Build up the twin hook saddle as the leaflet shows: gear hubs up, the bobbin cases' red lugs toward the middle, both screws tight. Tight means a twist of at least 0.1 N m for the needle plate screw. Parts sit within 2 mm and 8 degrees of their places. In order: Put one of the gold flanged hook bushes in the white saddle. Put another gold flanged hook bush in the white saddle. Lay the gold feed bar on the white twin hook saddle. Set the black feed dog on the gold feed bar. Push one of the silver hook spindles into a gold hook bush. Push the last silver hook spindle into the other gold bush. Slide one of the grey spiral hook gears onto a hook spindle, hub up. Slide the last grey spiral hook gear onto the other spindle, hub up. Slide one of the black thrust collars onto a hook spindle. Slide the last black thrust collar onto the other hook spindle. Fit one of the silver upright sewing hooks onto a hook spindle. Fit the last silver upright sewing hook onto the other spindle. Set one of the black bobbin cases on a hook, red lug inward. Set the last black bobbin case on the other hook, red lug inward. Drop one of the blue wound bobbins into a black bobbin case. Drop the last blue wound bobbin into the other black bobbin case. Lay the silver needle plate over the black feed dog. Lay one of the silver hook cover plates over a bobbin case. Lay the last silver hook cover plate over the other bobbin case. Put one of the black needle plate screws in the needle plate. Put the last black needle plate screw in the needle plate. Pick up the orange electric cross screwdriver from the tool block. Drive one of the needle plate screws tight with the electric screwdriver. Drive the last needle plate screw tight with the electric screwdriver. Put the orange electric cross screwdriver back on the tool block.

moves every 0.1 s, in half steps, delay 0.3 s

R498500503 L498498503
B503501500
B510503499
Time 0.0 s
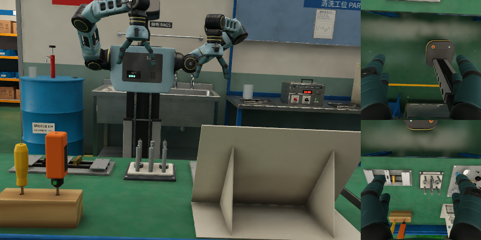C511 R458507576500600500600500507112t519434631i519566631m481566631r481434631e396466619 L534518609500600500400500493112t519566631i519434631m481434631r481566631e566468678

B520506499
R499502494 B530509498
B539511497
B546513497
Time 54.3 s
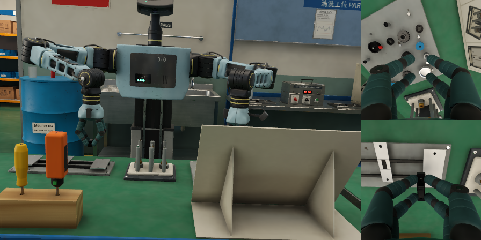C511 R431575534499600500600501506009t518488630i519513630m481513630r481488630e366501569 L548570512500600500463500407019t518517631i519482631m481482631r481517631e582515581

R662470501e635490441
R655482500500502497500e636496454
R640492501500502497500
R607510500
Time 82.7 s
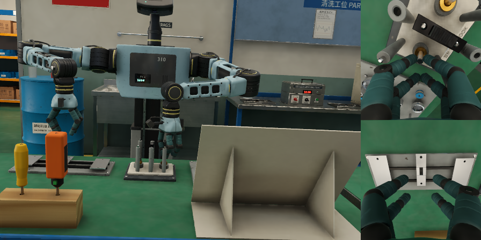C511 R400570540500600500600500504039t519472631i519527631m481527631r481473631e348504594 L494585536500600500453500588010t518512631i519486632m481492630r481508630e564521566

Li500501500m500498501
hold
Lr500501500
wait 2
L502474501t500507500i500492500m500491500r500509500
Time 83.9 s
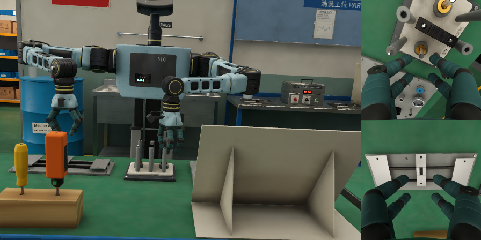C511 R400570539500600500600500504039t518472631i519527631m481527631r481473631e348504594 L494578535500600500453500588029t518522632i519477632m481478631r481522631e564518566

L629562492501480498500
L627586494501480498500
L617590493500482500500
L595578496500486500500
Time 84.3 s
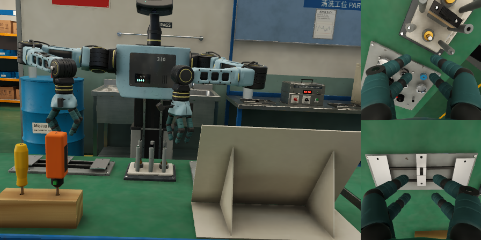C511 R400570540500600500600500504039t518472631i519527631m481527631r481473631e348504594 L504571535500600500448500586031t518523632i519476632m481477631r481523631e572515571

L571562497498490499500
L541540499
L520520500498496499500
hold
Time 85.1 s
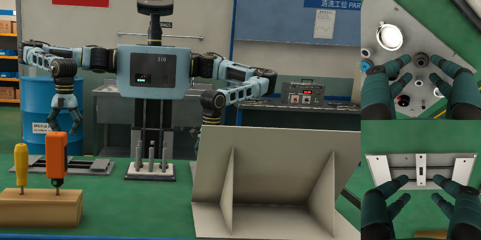C511 R400570539500600500600500504039t518472631i519527631m481527631r481473631e348504594 L529590533500600500437500578031t518523632i519476632m481477631r481523631e584520584

L500544503
L500540503
L500526503
hold
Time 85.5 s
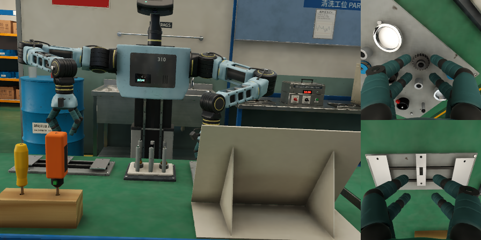C511 R400570539500600500600500504039t518472631i519527631m481527631r481473631e348504594 L529594533500600500437500578031t518523632i519476632m481477631r481523631e584522584

hold
hold
Lt500494500i500506500m500506500r500495500
hold
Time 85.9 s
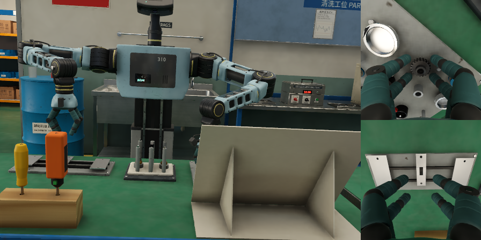C511 R400570539500600500600500504039t518472631i519527631m481527631r481473631e348504594 L529597533500600500437500578031t518523631i519476631m481477631r481523631e583523584

Lr500495500
Lt500494500i500506500m500506500r500495500
Lt500494500i500506500m500506500r500495500
Lt500496500i500506500r500495500
Lt500498499i500503499m500503499r500498499
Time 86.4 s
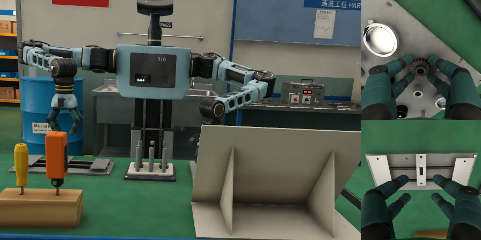C511 R400570539500600500600500504039t518472631i519527631m481527631r481473631e348504594 L529597533500600500437500578020t518517631i519481631m481482631r481519631e583523584

Lt500495497i500508496m500509496r500493497
Lt500491496i500513494m500514494r500488495
Lt500489496i500515494m500516494r500485494
L500496503
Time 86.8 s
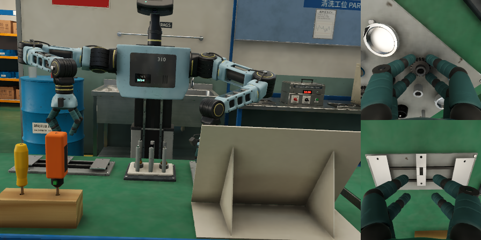C511 R400570539500600500600500504039t518472631i519527631m481527631r481473631e348504594 L529597533500600500437500578015t519515632i519484632m481483632r481516632e583523584

L499488502i500513495
L500474500
L500460500t499492497m500514494
L500462503
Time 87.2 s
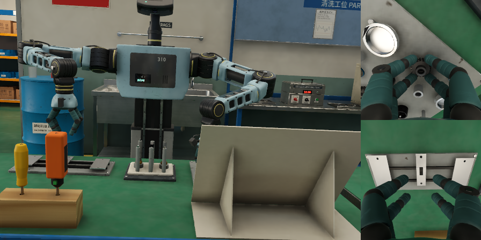C511 R400570539500600500600500504039t518472631i519527631m481527631r481473631e348504594 L529597533500600500437500578011t519513631i519486630m481486631r481514631e583523584

L500472503
hold
hold
hold
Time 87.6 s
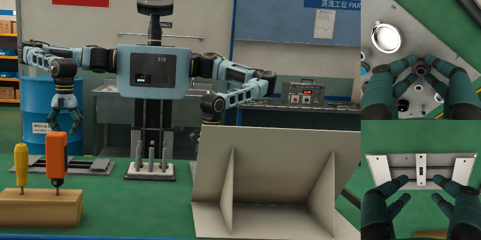C511 R400570539500600500600500504039t518472631i519527631m481527631r481473631e348504594 L529592533500600500437500578010t519513631i519486630m481486631r481514631e584521584

hold
L490482503500504500500e498488493
L478462503500510500500
L452440503500524500500
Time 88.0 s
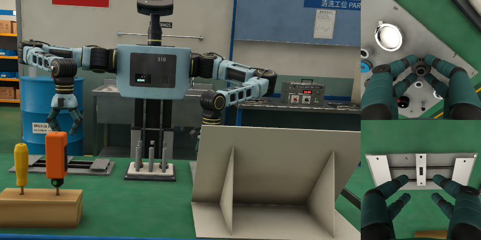C511 R400570539500600500600500504039t518472631i519527631m481527631r481473631e348504594 L529591533500600500437500578010t519513631i519486630m481486631r481514631e584521584

L423428503500536500500
L401416503500546500500
L387412505500552500500
L378418506500556500500
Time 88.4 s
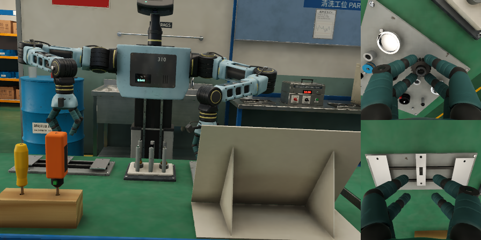C511 R401570539500600500600500504039t518472631i519527631m481527631r481473631e348504594 L525585533500600500443500582010t519513631i519486630m481486631r481514631e583519583

L375432503500558500500
L384458505500554500500
L399486505502548501500
L433520504502532501500
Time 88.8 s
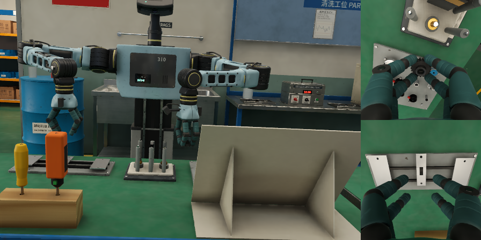C511 R400570539500600500600500504039t518472631i519527631m481527631r481473631e348504594 L506571533500600500470500595010t519513631i519486630m481486631r481514631e574515573

L466548504
L489560504499506502500
L499560504
L503542502
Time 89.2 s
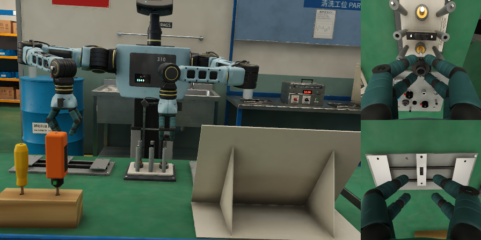C511 R400570539500600500600500504039t518472631i519527631m481527631r481473631e348504594 L490570533501600501495499600010t519513631i519486630m481486631r481514631e561514564

hold
hold
hold
hold
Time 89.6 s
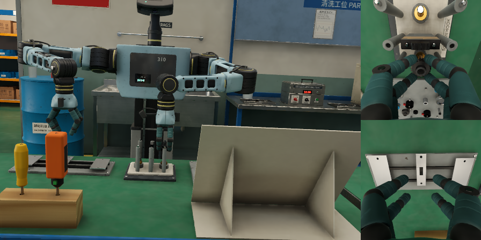C511 R400570539500600500600500504039t518472631i519527631m481527631r481473631e348504594 L490579534500600500496500600010t519513631i519486630m481486631r481514631e560519563

hold
L500498503
L500500503
L502504501
L502508501
L503512500
L503510502i501512495m501514494r501486494
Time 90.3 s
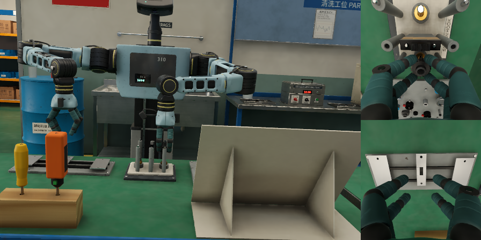C511 R400570539500600500600500504039t518472631i519527631m481527631r481473631e348504594 L489579534500600500496500600010t519513631i519486630m481486631r481514631e560519564

hold
hold
Li501512495m501514494r501486494
Li501512495m501514494r501486494
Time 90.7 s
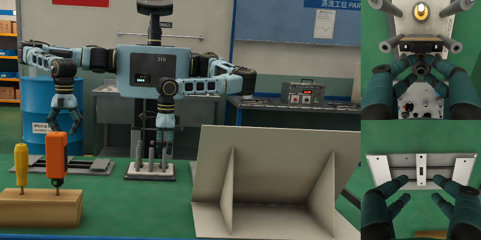C511 R400570539500600500600500504039t518472631i519527631m481527631r481473631e348504594 L490581533500600500496500600010t519513631i519486630m481486631r481514630e560520564

Li501512495m501514494r501487494
Li501512495m501514494r501487494
Li501512495m501514493r501487494
Li501512495m501514494r501487495
Li501512495m501514494r501487495
Li501512495m501514494r501487495
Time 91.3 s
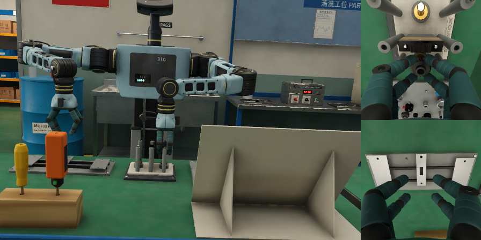C511 R400570539500600500600500504039t518472631i519527631m481527631r481473631e348504594 L490581533500600500496500600010t519513631i519486630m481486631r481514630e560520564

Li502512495m501514494r501487494
Li502512495m502514494r502487494
Li502512495m502514494r502487494
Li502512495m502514494r502487495
L503502502i502512495m502514494r502487495
L503516502i502512495m502514494r502487495
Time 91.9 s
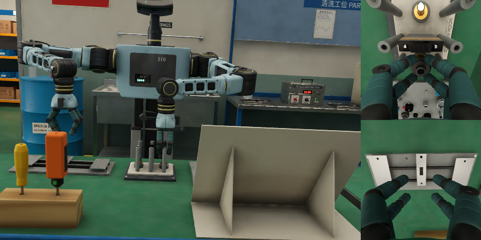C511 R400570539500600500600500504039t518472631i519527631m481527631r481473631e348504594 L490581533500600500496500600010t519513631i519486630m481486631r481514630e560520564

L503530502i502512495m502514494r502487495
L502540501i502512495m502514494r502487495
L500538503i502512495m502514494r502487495
L502526501i502512495m502514494r502486494
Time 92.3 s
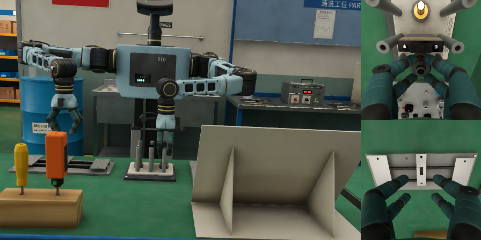C511 R400570539500600500600500504039t518472631i519527631m481527631r481473631e348504594 L490583533500600500496500600010t519513631i519486630m481486630r481514630e560520564

L502514504i502512495m502514494r502486494
Li502512495m502514494r502486494
Li502512495m502514494r502487495
Li502512495m502514494r502487495
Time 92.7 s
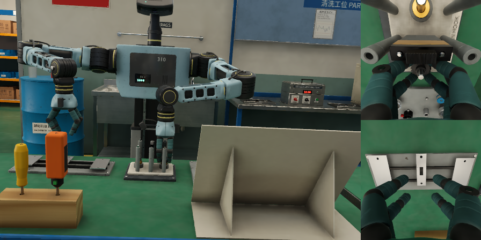C511 R400570539500600500600500504039t518472631i519527631m481527631r481473631e348504594 L490589533500600500496500600010t519513631i519486630m481486630r481514630e559523564

Li502512495m502514494r502487495
Li502512495m502514494r502487495
Lt499496499i501506498m501507498r501493498
Lt500501500i500501500m500501500r500500499
Lt500502500i500498500m500498500r500502500
Lt500504500i500496500m500496500r500504500
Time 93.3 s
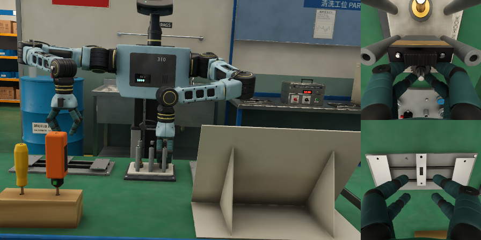C511 R400570539500600500600500504039t518472631i519527631m481527631r481473631e348504594 L490589534500600500496500600011t519513631i519486631m481486631r481514630e559523564

Lt500504500i500496500m500496500r500504500
hold
L502498501i500497500m500498500
Li500499500r500500499
Lt500502500r500500501
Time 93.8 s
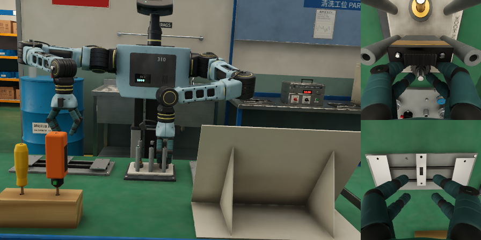C511 R400570539500600500600500504039t518472631i519527631m481527631r481473631e348504594 L490589534500600500496500600018t519517631i519482631m481482631r481518631e559523564

Li500499500r500501501
Lr500501501
Lt499501500m500499500r500501500
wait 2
L502474501
L502448501
L500420503
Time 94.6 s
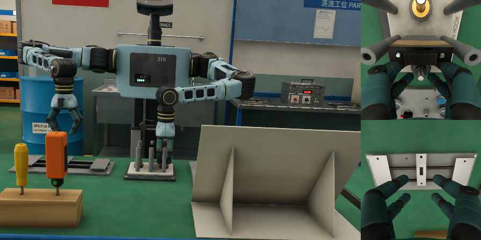C511 R400570539500600500600500504039t518472631i519527631m481527631r481473631e348504594 L490589533500600500496500600025t518520631i519479631m481479631r481520631e559523564

L506406502500498500500
L527408498500490500500
L557422492500478500500
L596458484501462498500e566472536
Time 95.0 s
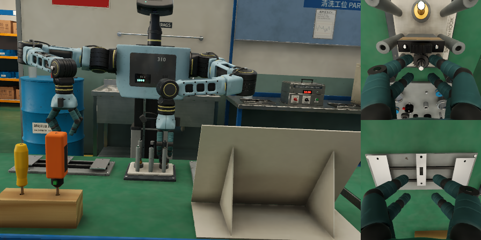C511 R400570539500600500600500504039t518472631i519527631m481527631r481473631e348504594 L490580533500600500496500600025t518521631i519479631m481479631r481520631e560520564

L629494479501450498500
L648524474501442498500
L654540473500440500500
L655548475500440500500
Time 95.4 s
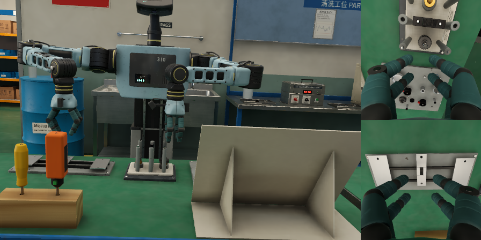C511 R400570539500600500600500504039t518472631i519527631m481527631r481473631e348504594 L500569532500600500482500598025t518521631i519479631m481479631r481520631e566514567

L655550475500440500500
L655550475501440498500
L654550473500440497500
L648548474500442497500
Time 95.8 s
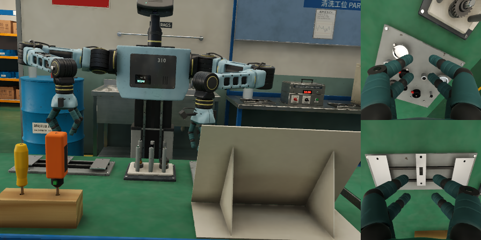C511 R400570539500600500600500504039t518472631i519527631m481527631r481473631e348505594 L525575527499600500451500587025t518521631i519479631m481479631r481520631e580515578

L637544478498448499500
L608542483498458499500e511502519
L576538488498472499500
L541526494500484497500
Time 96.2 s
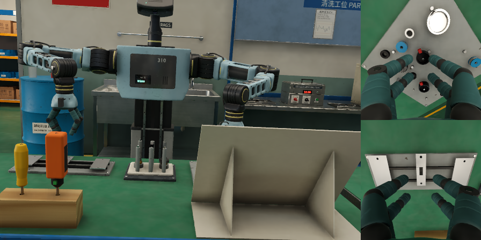C511 R400570539500600500600500504039t518472631i519527631m481527631r481473631e348505594 L549584522499600501424499565025t518521631i519479631m481479631r481520631e587517587

L517514498
hold
hold
hold
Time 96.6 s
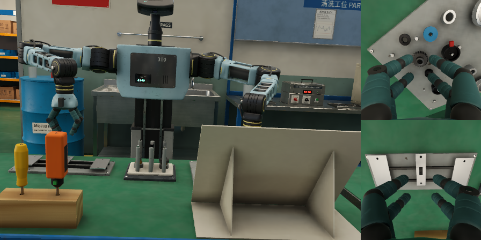C511 R401570539500600500600500504039t518472631i519527631m481527631r481473631e348504594 L562590520500600501414499552025t518521631i519479631m481479631r481520631e588518590

hold
hold
L497498500
L496498502
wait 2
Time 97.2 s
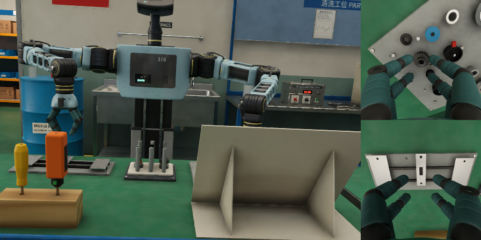C511 R400570539500600500600500504039t518472631i519527631m481527631r481473631e348504594 L562590520500600500414500552025t518521631i519479631m481479631r481520631e588518590

hold
L500518500
L500534500499500502500
L500544500
L500540503
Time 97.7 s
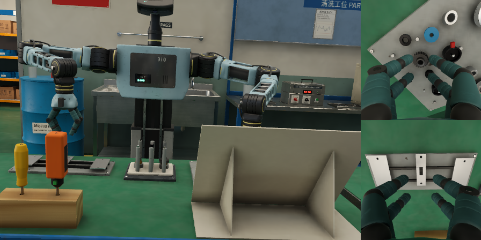C511 R400570539500600500600500504039t518472631i519527631m481527631r481473631e348504594 L562590520500600500414500552025t518521631i519479631m481479631r481520631e588518590

L500526503
hold
hold
hold
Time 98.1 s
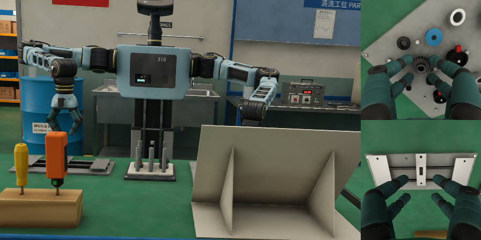C511 R400570539500600500600500504039t518472631i519527631m481527631r481473631e348504594 L562596520500600500414500552025t518521631i519479631m481479631r481520631e587520589

hold
Lt500495500i500505500m500505500r500496500
hold
Lt500495500r500496500
Lt500495500i500505500m500505500r500496500
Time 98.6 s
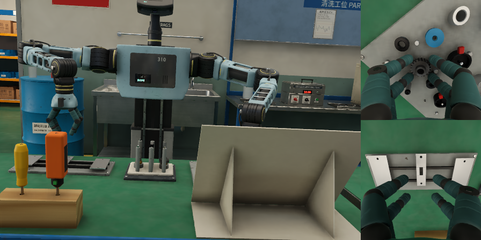C511 R400570539500600500600500504039t518472631i519527631m481527631r481473631e348504594 L562597520500600500414500552025t518520631i519480631m481479631r481520631e587520589

Lt501500500i500502500m500501500r500495500
Lt500499500i500501500r500499500
Lt500496498i500506497m500507497r500495498
Lt500492497i500512496m500512496r500490496
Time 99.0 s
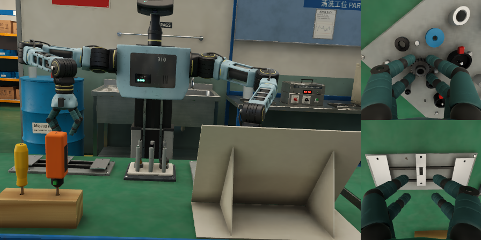C511 R400570539500600500600500504039t518472631i519527631m481527631r481473631e348504594 L562597520500600500415500552016t518516631i519483631m481482631r481517631e587520589

Lt500490496i500515494m500516494r500486494
hold
L500496503
L500488503
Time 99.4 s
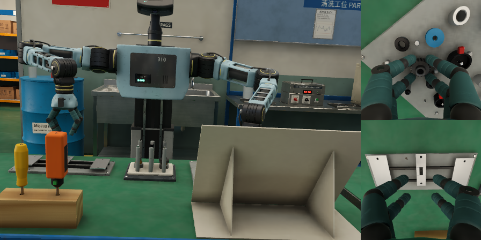C511 R400570539500600500600500504039t518472631i519527631m481527631r481473631e348504594 L562597520500600500414500552012t519514630i519486630m481484631r481515631e587520589

L499474502
L499460502m500513495
L499460502
hold
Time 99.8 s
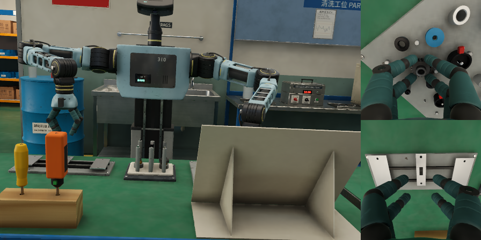C511 R400570539500600500600500504039t518472631i519527631m481527631r481473631e348504594 L562597520500600500414500552010t519513630i519487630m481485630r481515630e587520589

hold
hold
hold
L488478503500504500500
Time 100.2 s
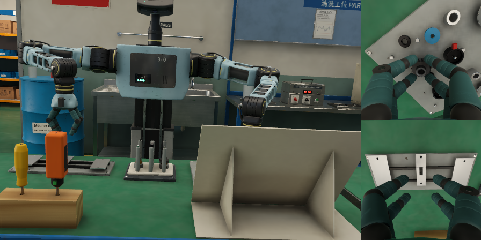C511 R400570539500600500600500504039t518472631i519527631m481527631r481473631e348504594 L562592520500600500414500552010t519513630i519487630m481485630r481515630e588519590

L469460506500508500500
L430448511500520500500
L395446517500530500500
L366444519501540498500
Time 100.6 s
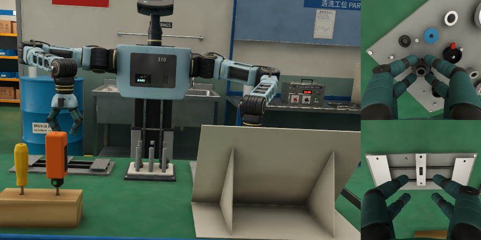C511 R401570539500600500600500504039t518472631i519527631m481527631r481473631e348504594 L560589520500600500415500553010t519513630i519487630m481485630r481515630e588518590

L350444522501544498500
L343442524500548500500e454490438
L341442524500548500500e445486434
L341442524502548501500e433482427
